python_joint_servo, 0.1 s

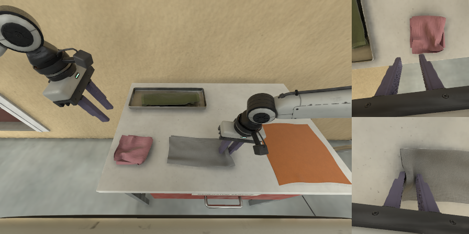R joints 97 49 -122 119 81 -61 -104, 375 -200 813, 1 6 -100, 10 99 6, 25. L joints 95 61 -88 114 97 -84 -38, 435 233 982, 9 -18 -98, -100 0 -9, 39. Torso joints 365. Base. Head 0 52. Camera 144 0 1327, 62 0 -79, 0 -100 0
right.servo_j([1.692, 0.847, -2.134, 2.072, 1.418, -1.063, -1.811])
right.gripper.move(0.025)
left.servo_j([1.666, 1.072, -1.535, 1.984, 1.698, -1.467, -0.661])
left.gripper.move(0.039)
torso.move(0.365)
base.move(0.000, 0.000, 0.000)
head.move(0.002, 0.907)

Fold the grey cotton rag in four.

right.servo_j([1.677, 0.855, -2.129, 2.069, 1.421, -1.031, -1.823])
right.gripper.move(0.018)
left.servo_j([1.666, 1.071, -1.535, 1.981, 1.699, -1.468, -0.663])
head.move(0.002, 0.908)
